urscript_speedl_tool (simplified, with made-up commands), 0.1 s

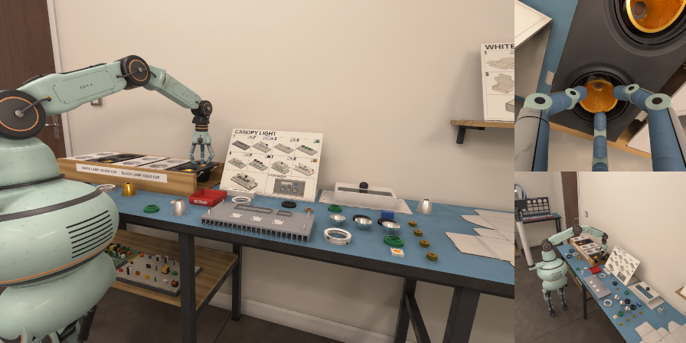R -255 248 1246, -1 100 0, -93 -1 38, 40, tips 0 -28 146, 24 14 146, -24 14 146. Base. Camera 1150, 1 22 98, 100 -3 0

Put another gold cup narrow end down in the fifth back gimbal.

speedl(in_tool([0.001, 0.000, -0.024, 0.00, 0.00, 0.00]), a=5)
rq_move(174)
set_thumb([0.000, 0.000, 0.000])
set_index([0.000, 0.000, 0.000])
set_middle([0.000, 0.000, 0.000])
set_base([0.000, 0.000, 0.00])
